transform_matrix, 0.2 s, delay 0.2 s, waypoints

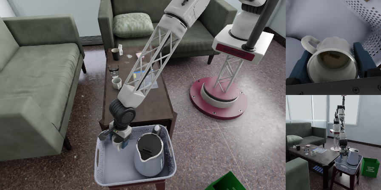R 227 1140 130, -2 30 -95, 100 6 0, 67. Camera -111 1356 872, 43 -53 -73, -78 -62 -1
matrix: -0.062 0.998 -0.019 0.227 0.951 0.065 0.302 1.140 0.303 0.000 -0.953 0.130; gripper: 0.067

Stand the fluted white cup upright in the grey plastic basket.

matrix: -0.062 0.998 -0.019 0.227 0.950 0.065 0.305 1.140 0.305 0.001 -0.952 0.096; gripper: 0.058
